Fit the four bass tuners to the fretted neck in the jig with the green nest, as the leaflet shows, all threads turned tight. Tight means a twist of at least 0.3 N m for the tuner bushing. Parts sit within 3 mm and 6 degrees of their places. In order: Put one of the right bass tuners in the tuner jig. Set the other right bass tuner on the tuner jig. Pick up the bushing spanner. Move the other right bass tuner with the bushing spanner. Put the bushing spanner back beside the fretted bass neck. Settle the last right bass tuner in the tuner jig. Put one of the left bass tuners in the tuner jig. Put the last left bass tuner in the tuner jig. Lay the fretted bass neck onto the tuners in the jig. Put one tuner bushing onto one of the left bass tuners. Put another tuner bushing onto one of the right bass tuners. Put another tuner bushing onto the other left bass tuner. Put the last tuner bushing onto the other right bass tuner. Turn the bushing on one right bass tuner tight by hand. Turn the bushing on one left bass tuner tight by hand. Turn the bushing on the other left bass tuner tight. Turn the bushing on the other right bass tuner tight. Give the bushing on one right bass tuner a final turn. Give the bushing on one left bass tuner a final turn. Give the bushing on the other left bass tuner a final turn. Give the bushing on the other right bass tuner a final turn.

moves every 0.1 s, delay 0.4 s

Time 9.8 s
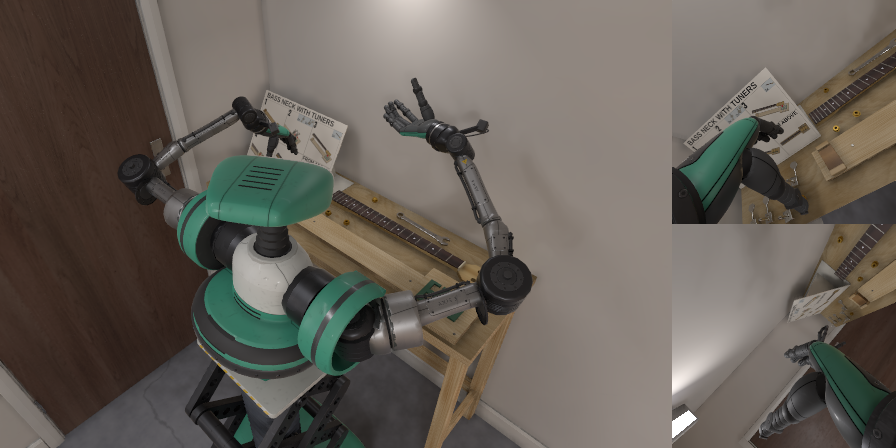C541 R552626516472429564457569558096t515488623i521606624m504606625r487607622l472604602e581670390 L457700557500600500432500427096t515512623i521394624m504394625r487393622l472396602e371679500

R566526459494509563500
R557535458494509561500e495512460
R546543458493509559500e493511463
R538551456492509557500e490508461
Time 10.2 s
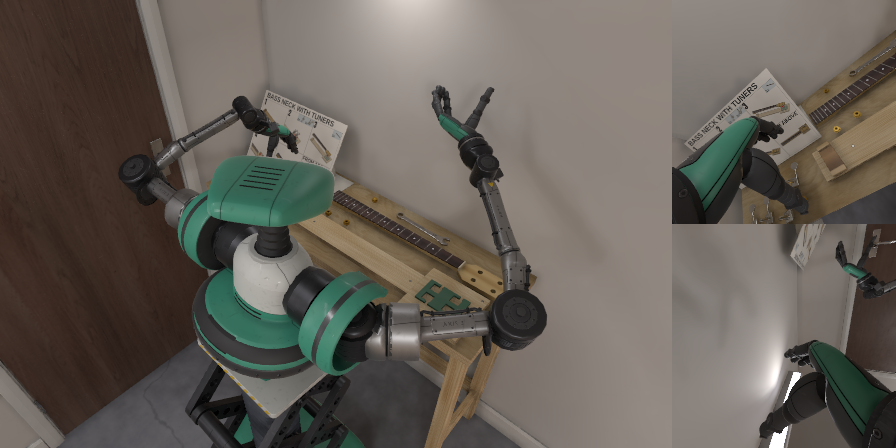C541 R586626503544444570423517562096t515488623i521606624m504606625r487607622l472604602e583675374 L457700557500600500432500427096t515512623i521394624m504394625r487393622l472396602e372680500

R533556451491512556500e487504460
R531561443490517556500
R527562436488522553500
R522559432488524548500
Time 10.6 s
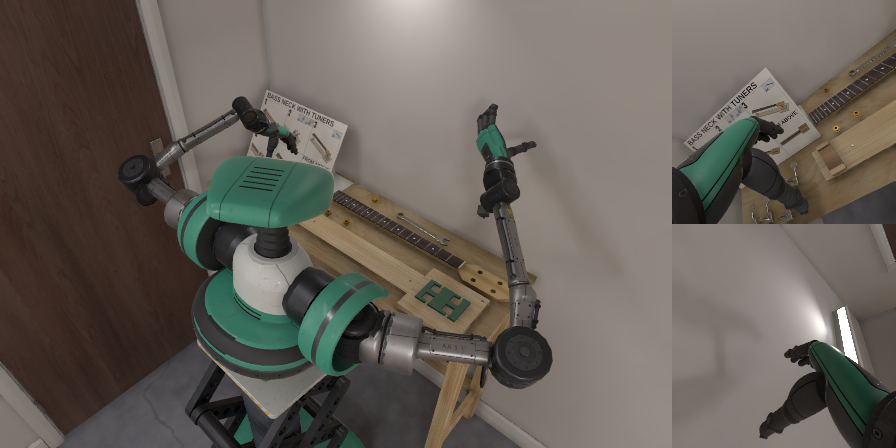C541 R608645485576505564441464572096t515488623i521606624m504606625r487607622l472604602e580680357 L457700557500600500432500427096t515512623i521394624m504394625r487393622l472396602e372680500

R515552432489524543500
R508546434490524538500
R501540438491523534500
R495534444492521530500
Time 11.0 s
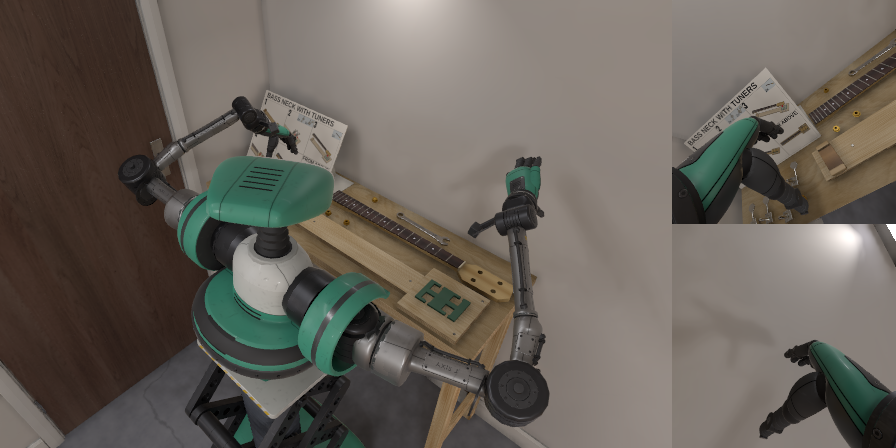C541 R619675456560572535504454589096t515488623i521606624m504606625r487607622l472604602e573680342 L457700557500600500432500427096t515512623i521394624m504394625r487393622l472396602e372680500

R490527451493518527500
R489521458494516523500
R489516465495513518500e489502488
R490512472496510514500e492504492
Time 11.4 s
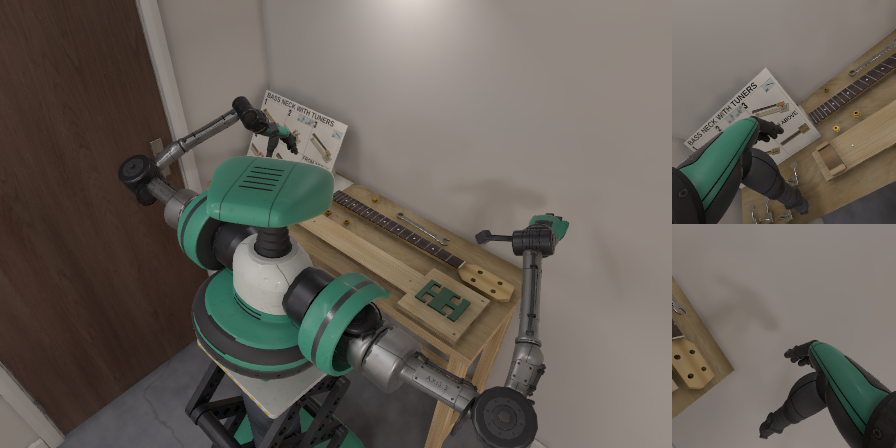C541 R618691433532594513544473586096t515488623i521606624m504606625r487607622l472604602e565680331 L457700557500600500432500427096t515512623i521394624m504394625r487393622l472396602e372680500

R492508480497507511500e494502495
R494505488497505507500
R497503494498503504500
hold
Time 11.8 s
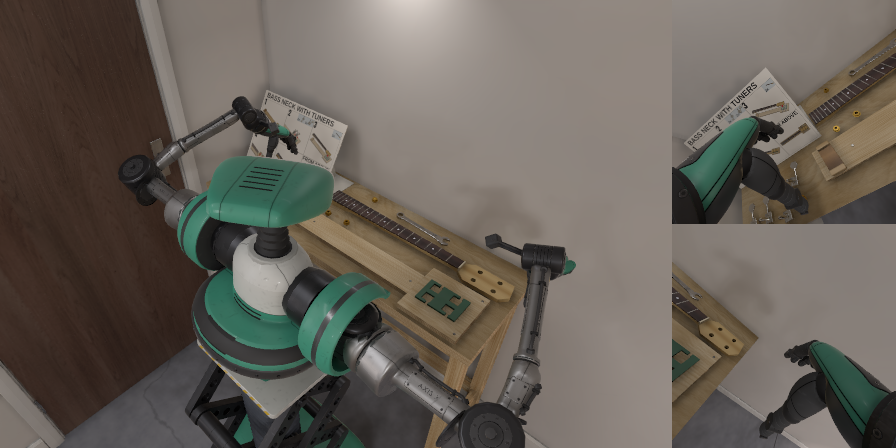C541 R612699417505600502565495575096t515488623i521606624m504606625r487607622l472604602e560680325 L457700557500600500432500427096t515512623i521394624m504394625r487393622l472396602e372680500

hold
hold
hold
Li501500500r500508501l500501501
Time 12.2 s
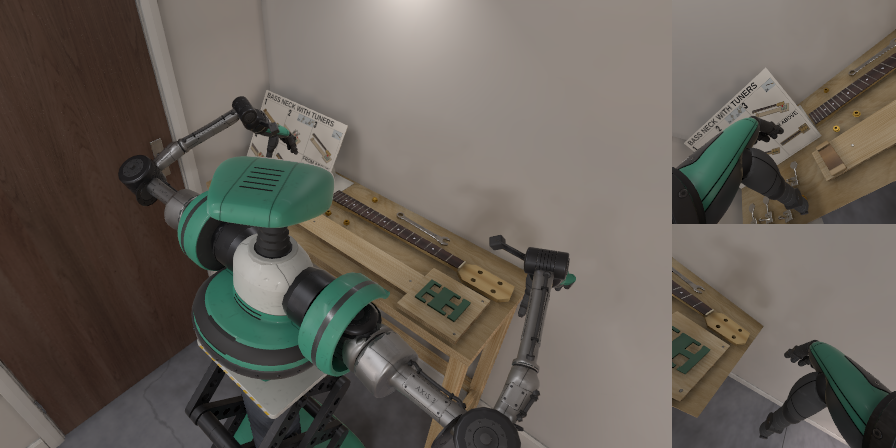C541 R611700414500600500568500573096t515488623i521606624m504606625r487607622l472604602e559680324 L457700557500600500432500427096t515512623i521394624m504394625r487393622l472396602e372680500

Li502500500m501500500r500538496l502520507
Lm502500500r502563471l505552499
Li502500500r502555450l507563472
Lr502529450l505544452
Lr501506474l502515459
Ll500500480
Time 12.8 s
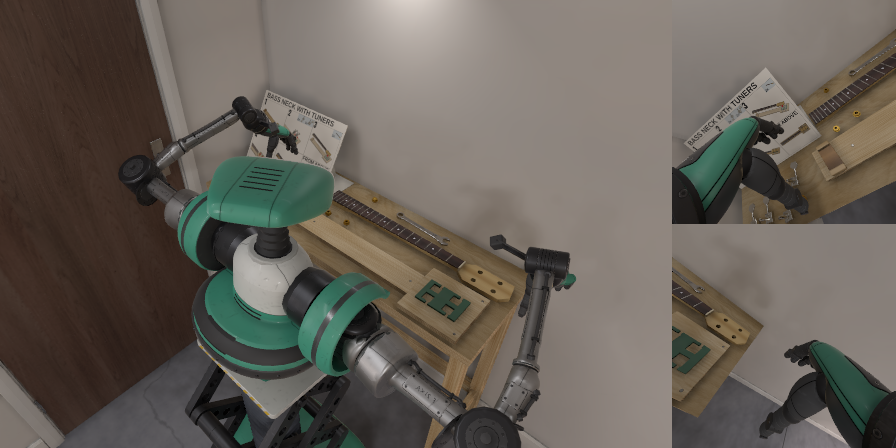C541 R611700414500600500568500573096t515488623i521606624m504606625r487607622l472604602e559680324 L457700557500600500432500427096t515512623i522395624m504394625r487417622l473407607e372680500

Lr501500498
L492506507500492500500t500495501i500508501m500506500r500500496l501500498
L477516518501478500500t500489501i500514501m500511500
L464525527501466500500t500489501i500514501m500512500
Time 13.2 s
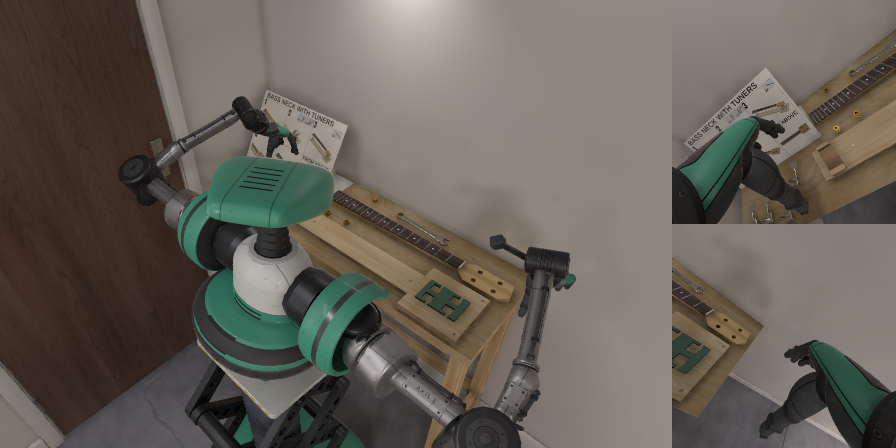C541 R611700414500600500568500573096t515488623i521606624m504606625r487607622l472604602e559680324 L457700557500600500432500427096t515512623i524395624m506394625r490460570l478461563e372680500

L459528529501462500500t500487500i500511500m500512500
L459528530501461500500t500488500i500511500m500512500
L459528531501461500500t500487500i500511500m500512500
R501500500 L459528531500460500500t500487500i500511500m500512500
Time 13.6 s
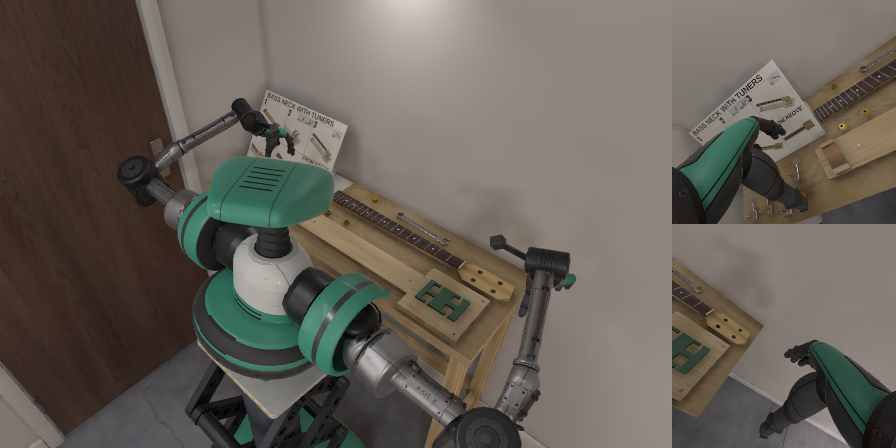C541 R611700414500600500568500573096t515488623i521606624m504606625r487607622l472604602e559680324 L452704562500600500447500415086t515505624i524405626m506401625r490460566l479461560e369680497

L459528531500460500500t500488500i500505500m500512500
L460529531501461501500t500497500i500505500m500505500
L459532531501461501500t500498500i500503500m500504500
L462537529500463501500t500501500i500501500m500501500
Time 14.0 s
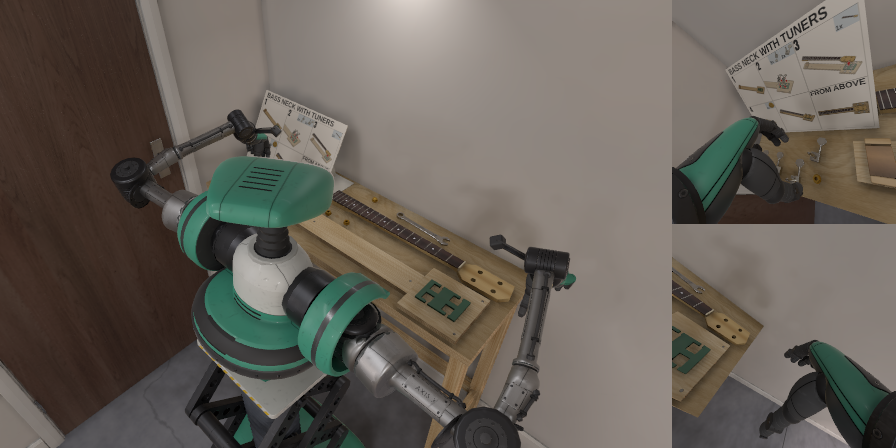C541 R611700414500600500568500573096t515488623i521606624m504606625r487607622l472604602e559680324 L435715574501600500498500400058t515490624i524419626m506416625r490460566l479461560e369679496

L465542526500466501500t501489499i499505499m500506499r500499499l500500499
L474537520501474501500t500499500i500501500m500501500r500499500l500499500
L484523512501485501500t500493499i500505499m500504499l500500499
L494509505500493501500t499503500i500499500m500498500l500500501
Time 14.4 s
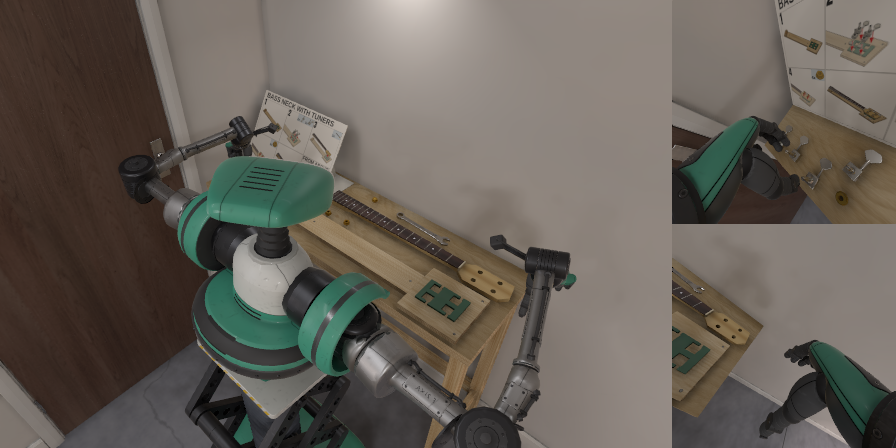C541 R611700414500600500568500573096t515488623i521606624m504606625r487607622l472604602e559680324 L419728586501600500550499414044t515483624i524425626m506424625r490460566l479461560e373680502

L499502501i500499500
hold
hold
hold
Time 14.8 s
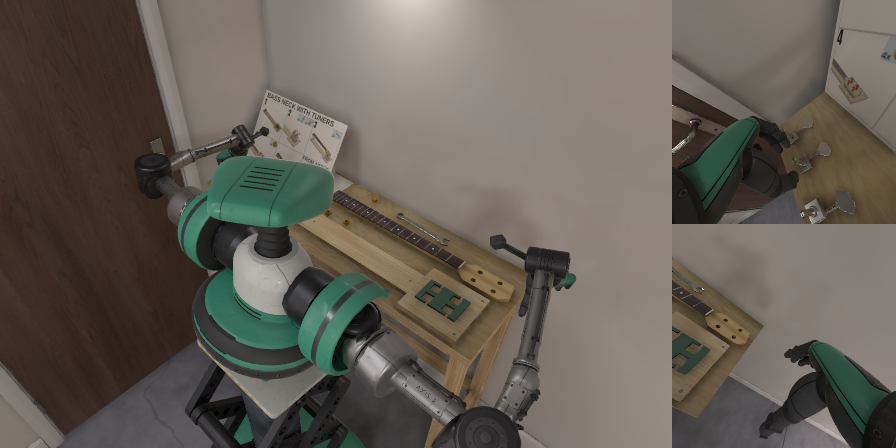C541 R611700414500600500568500573096t515488623i521606624m504606625r487607622l472604602e559680324 L409740593501600500574500433035t515478624i524428625m506428625r490459566l479461559e378682507

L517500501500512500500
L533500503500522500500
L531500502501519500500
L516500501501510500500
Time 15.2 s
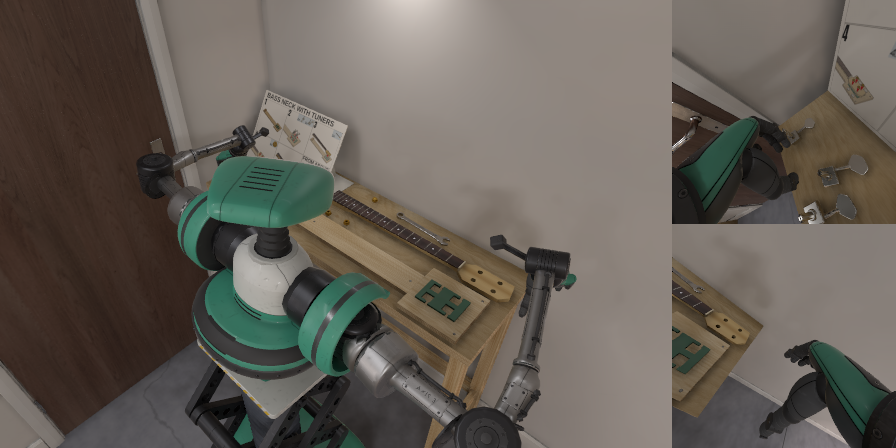C541 R611700414500600500568500573096t515488623i521606624m504606625r487607622l472604602e559680324 L409740593500600500574500433039t515480624i524426625m506426625r490459566l478461560e378683507

hold
L501500500
hold
hold
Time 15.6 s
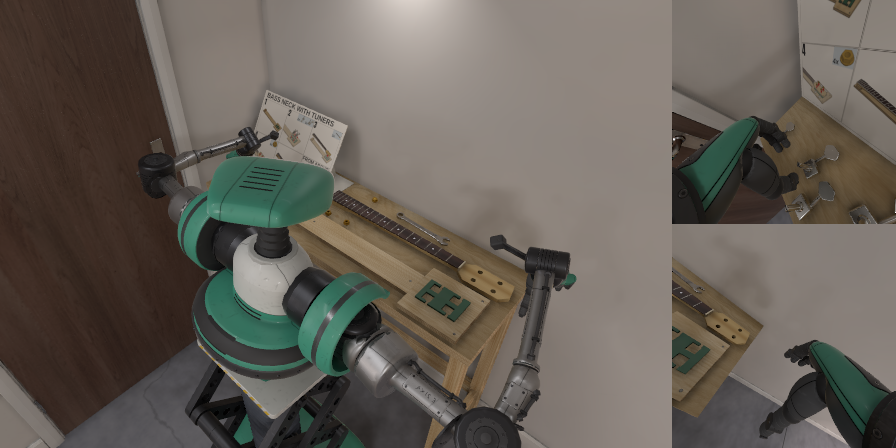C541 R611700414500600500568500573096t515488623i521606624m504606625r487607622l472604602e559680324 L419740594500600501558501419039t515480624i524426625m506426625r490459566l478461560e379683508

hold
L503513500499501500500
L505526499
L505531499
L502526499
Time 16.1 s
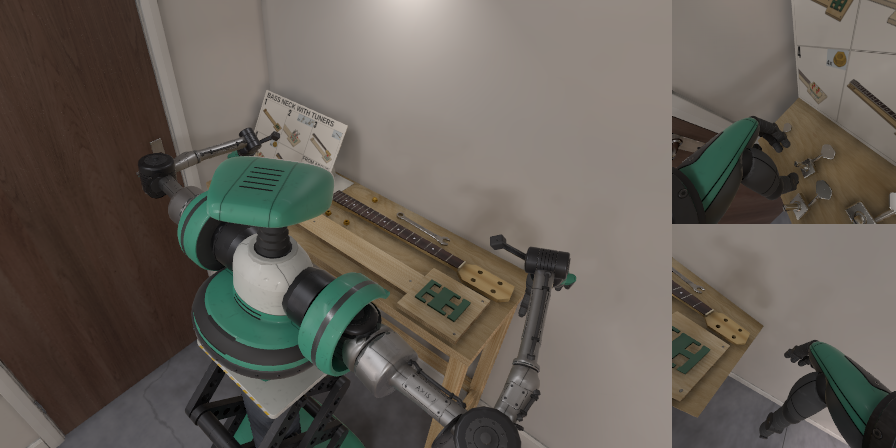C541 R611700414500600500568500573096t515488623i521606624m504606625r487607622l472604602e559680324 L420740594500600501557501418039t515480624i524426625m506426625r490459566l478461560e379683508

L501521500
L500518499
L500515500
L500511499
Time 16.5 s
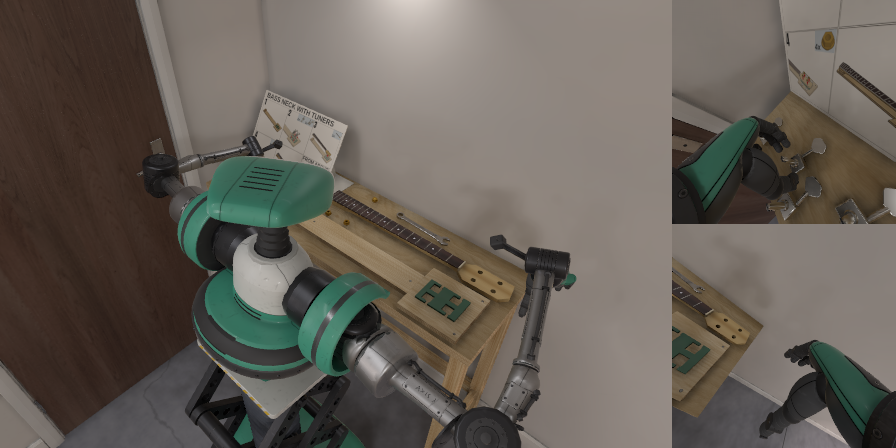C541 R611700414500600500568500573096t515488623i521606624m504606625r487607622l472604602e559680324 L421751594500600500557500418039t515480624i524426625m506426625r490459566l478461560e381685509

L499511499499500500500
Lt501500501
hold
Lt501502501
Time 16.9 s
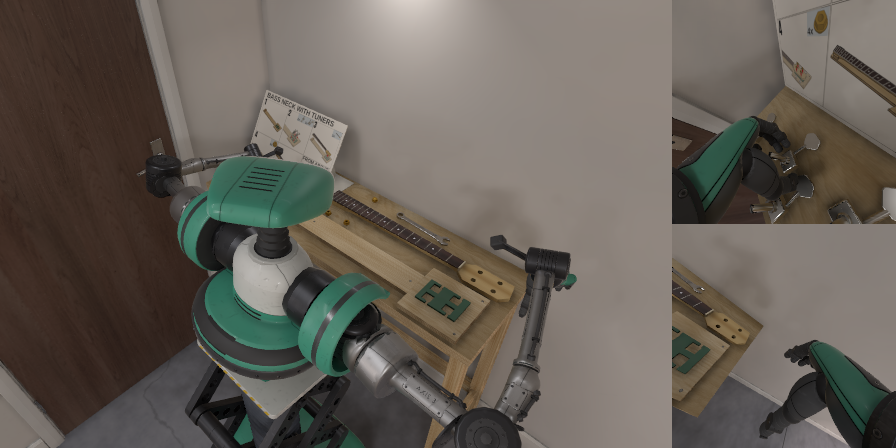C541 R611700413500600500568500573096t515488623i521606624m504606625r487607622l472604602e559680324 L422755594501600500557500418038t514480623i524426625m506426625r490459566l478461560e382685510

L499510500t501502501
hold
Lt501502502
L499506500
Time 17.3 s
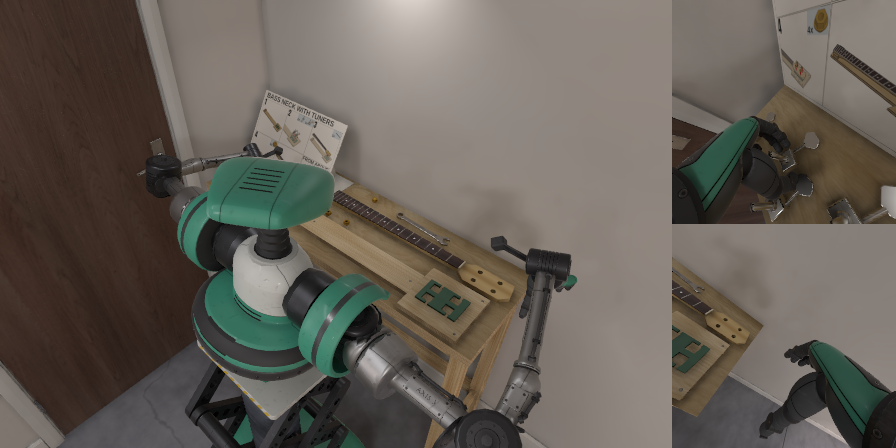C541 R611700413500600500568500573096t515488623i521606624m504606625r487607622l472604602e559680324 L422755594502600499557498418038t514479624i524426625m506426625r490459566l478461560e382685510

L500500500t502503502
L501497501
L501497501
hold
Lt499499499
hold
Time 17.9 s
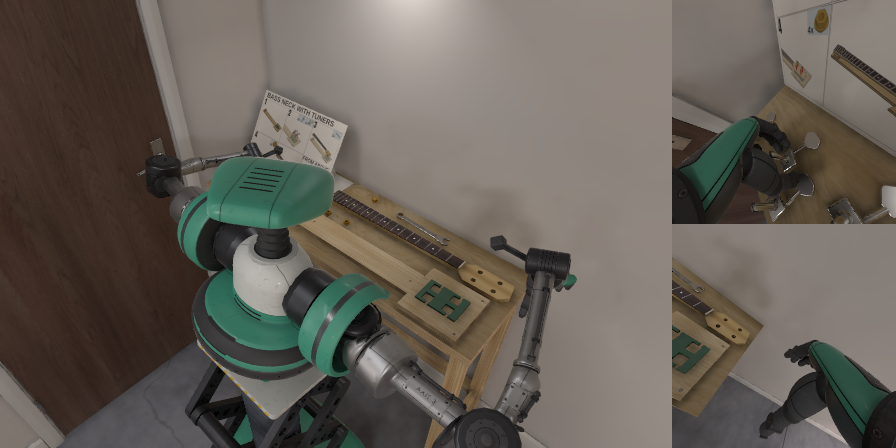C541 R611700414500600500568500573096t515488623i521606624m504606625r487607622l472604602e559680324 L422755594501600499557498418040t516481626i524426625m506426625r490459566l478461560e381685510

Lt499491499i500502500m500502501
Lt499493499i500505500m500504500
hold
Lt500495500i500505500m500505500
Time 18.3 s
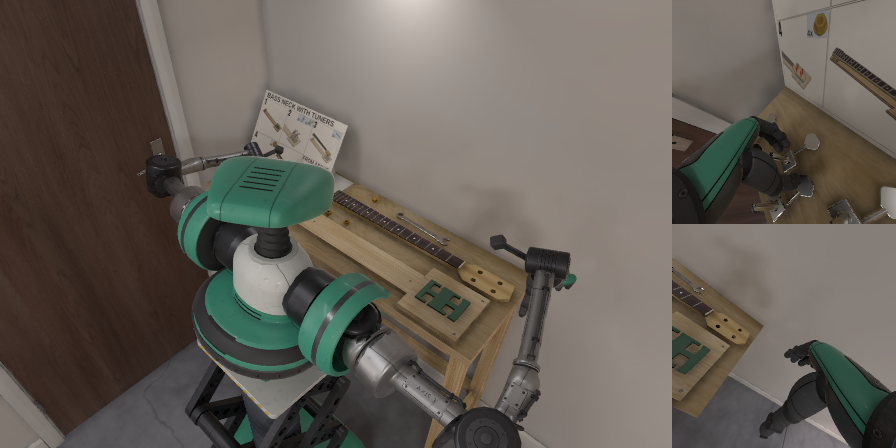C541 R611700414500600500568500573096t515488623i521606624m504606625r487607622l472604602e559680324 L422754594500600499557499418040t516481625i524426625m506426625r490459566l478461560e381685510

Li500505500m500504500
Li500505500m500504500
Lt500501500i500499500m500505500
Li500499500
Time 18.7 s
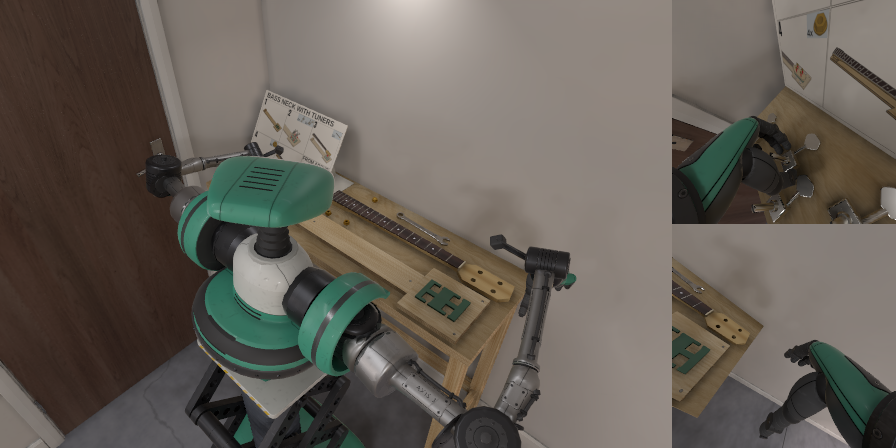C541 R611700414500600500568500573096t515488623i521606624m504606625r487607622l472604602e559680324 L422754594500600499557499418028t515474624i524431625m506430625r490459566l478461560e381685510

Lt501493498i500504499m500502499l501500499
Lt502480494i499510497m500505497r500500497l501500498
Lt503471490i498515496m500510495l501500497
Lt502474491i498513496r500500497
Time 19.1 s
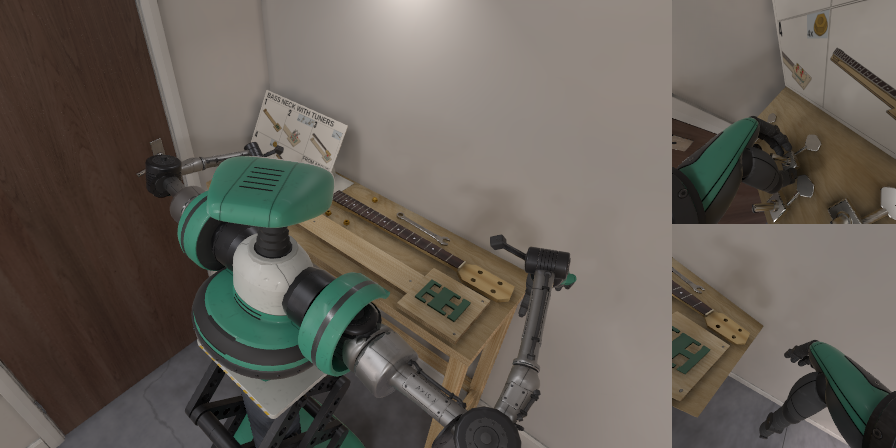C541 R611700414500600500568500573096t515488623i521606624m504606625r487607622l472604602e559680324 L422754594500600499557499418026t515474625i524432626m506434626r490459566l478461560e381685510

Lt502484495i499507499m500507498r500500497l501500497
Lt502483494i499507498r500500497
Lt502482493m500508497l500500498
Lt503481492i499507497r500500497l500500498
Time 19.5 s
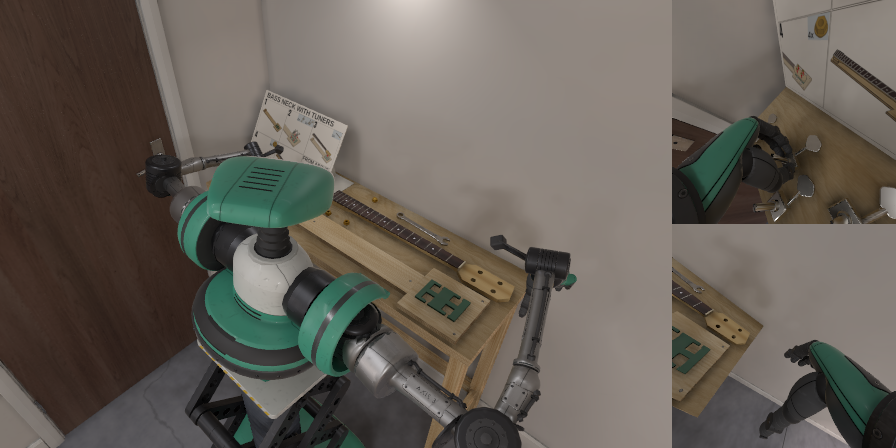C541 R611700414500600500568500573096t515488623i521606624m504606625r487607622l472604602e559680324 L422754594500600500557500418013t515465623i523439624m506436624r490459563l479461557e381685510

hold
Lt503479491i499509497m499510496r500499497l500499498
hold
hold
Lt503478491r500499498l500499499
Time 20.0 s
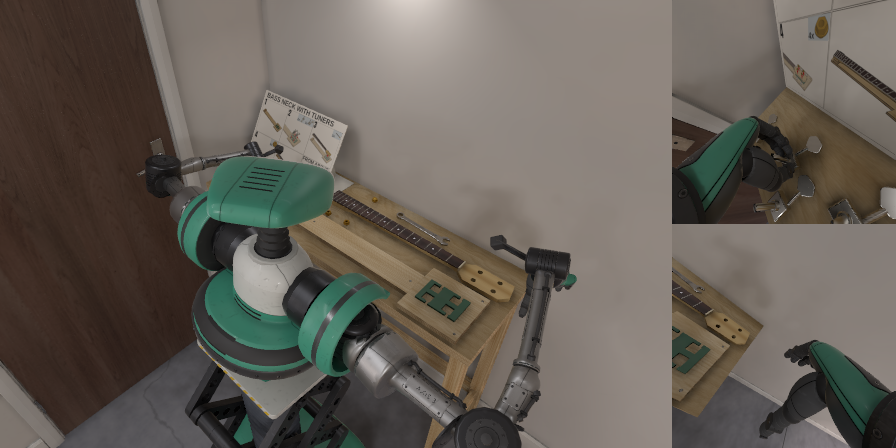C541 R611700414500600500568500573096t515488623i521606624m504606625r487607622l472604602e559680324 L422754594500600500557500418013t515465623i523439624m506436624r490460560l479461554e381685510

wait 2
L500484500500501500500
L503465498500502500500r499499499l500499499
L513451489500507500500
L525453476499513500500
L536466465500520500500
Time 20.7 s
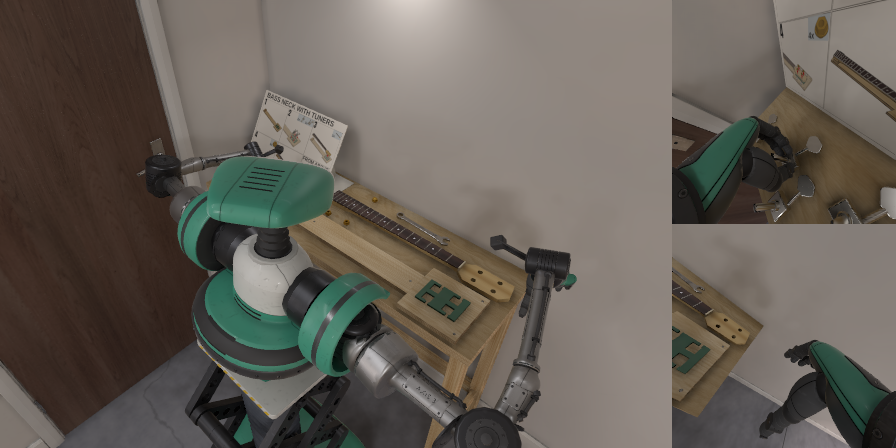C541 R611700414500600500568500573096t515488623i521606624m504606625r487607622l472604602e559680324 L422752594500600499557500418013t515465623i524439625m506435625r490458556l478459552e381685510

L545482457500525499500
Re501500500 L550494453499527499500e493500492
L551498452499527500500
L551500453499528500500
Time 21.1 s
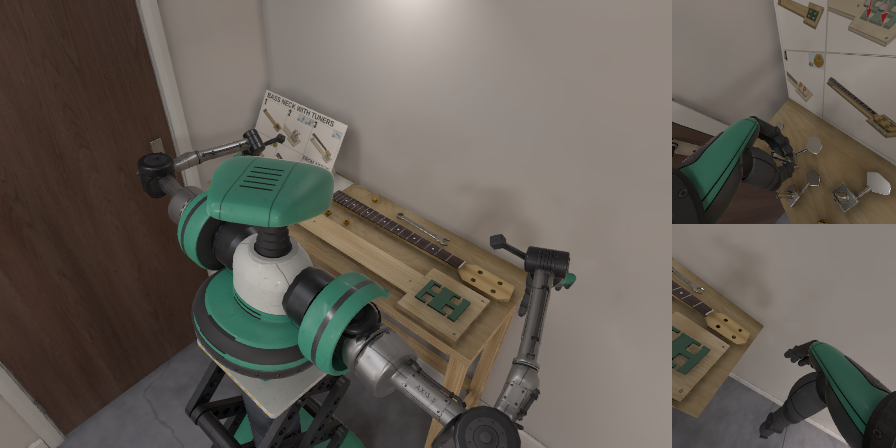C541 R611700414500600500568500573096t515488623i521606624m504606625r487607622l472604602e559680324 L428736588500600500546500411012t514465623i524439625m506435625r489457556l478458551e377681506

L551500452499528499500
L551500451499528499500
L551500451499527499500
L551500452499528499500
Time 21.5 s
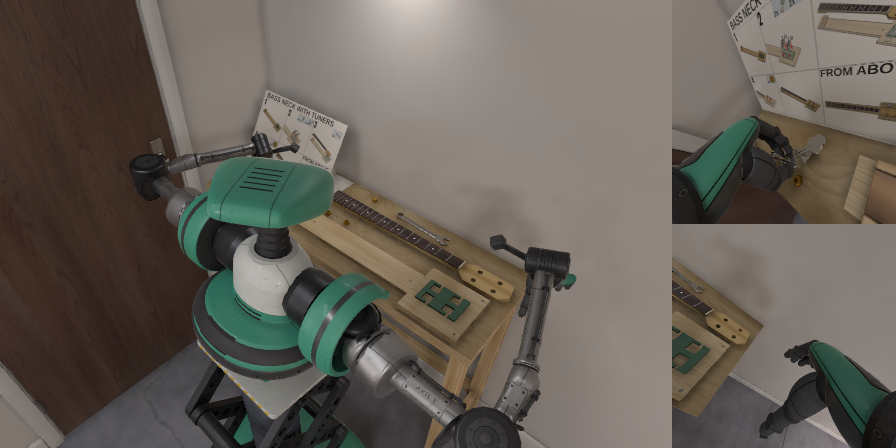C541 R611700414500600500568500573096t515488623i521606624m504606625r487607622l472604602e559680325 L448733569500600500511500401012t514465623i524439625m506435625r489457556l478458551e375681504

L551500452499528499500
L551499452500528500500e523506520
L551499452500527500500e528506522
L550499453499527499500e534504522
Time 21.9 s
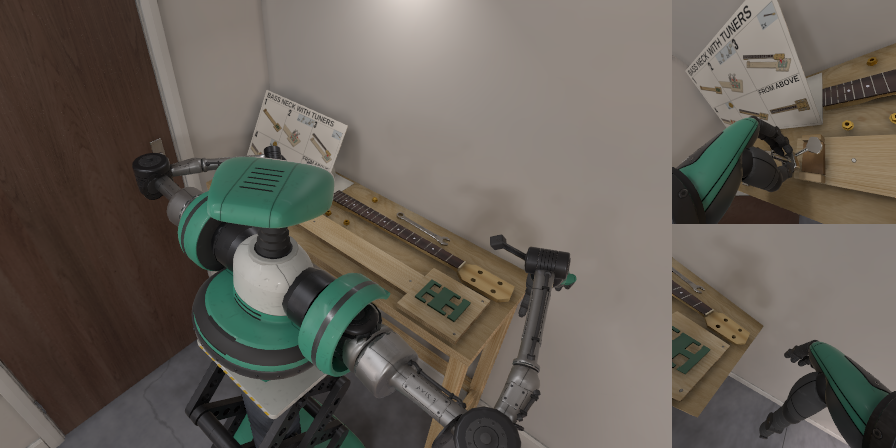C541 R611700414500600500568500573096t515488623i521606624m504606625r487607622l472604602e559680324 L469733550500600500473500404012t514465623i524439625m506435625r489457556l478458551e379683508

L550501452499527499500e537507522
L550499453499527499500
L550499452499527499500
L550499453500527499500
